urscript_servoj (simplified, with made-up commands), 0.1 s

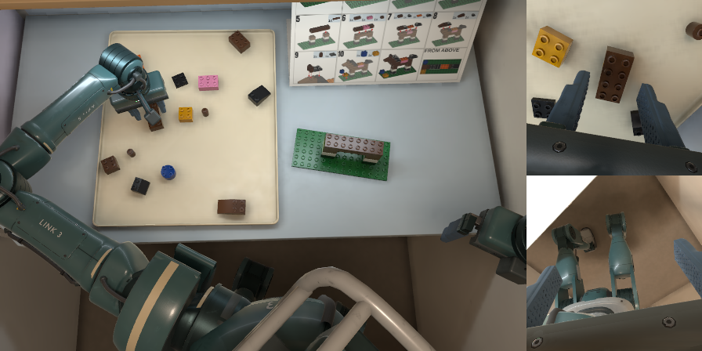R joints -19 140 57 112 -37 91 -123, 316 -169 376, 0 0 -100, 0 -100 0, 110. L joints 105 89 -115 99 -91 80 -125, 373 504 71, 1 -1 -100, -70 71 -1, 48. Torso joints 315. Base. Camera 112 84 1028, 24 12 -96, 45 -89 0
right: servoj([-0.3400, 2.4465, 0.9953, 1.9629, -0.6543, 1.5944, -2.1435])
right: rq_move(0)
left: servoj([1.8363, 1.5493, -2.0005, 1.7282, -1.5874, 1.3983, -2.1808])
left: rq_move(145)
set_torso([0.315])
set_base([0.000, 0.000, 0.0000])

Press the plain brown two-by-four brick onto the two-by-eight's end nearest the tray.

left: servoj([1.8246, 1.5490, -2.0059, 1.7211, -1.5954, 1.3836, -2.1942])
